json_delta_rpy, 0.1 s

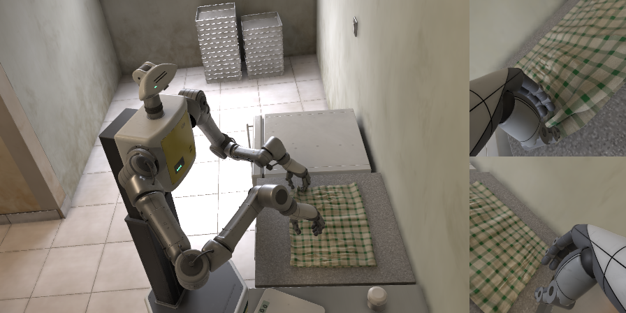R 641 -113 201, 0 0 -100, 89 46 0, 38, tips 14 24 134, 25 78 135, 6 78 135, -11 78 131. L 512 275 21, 0 0 -100, -100 0 0, 27, tips 15 -29 134, 25 -72 136, 6 -72 135, -11 -73 132. Camera 874 -1116 1367, -33 71 -62, 93 34 -11

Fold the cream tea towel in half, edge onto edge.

{"left": {"grip": 0.24, "thumb": {"thumb_x": 0.6, "thumb_y": -2.0, "thumb_z": -0.4}, "index": {"index_x": 0.0, "index_y": 3.0, "index_z": 0.8}, "middle": {"middle_x": 0.0, "middle_y": 2.0, "middle_z": 0.0}, "ring": {"ring_x": 0.0, "ring_y": 2.0, "ring_z": 0.0}}}
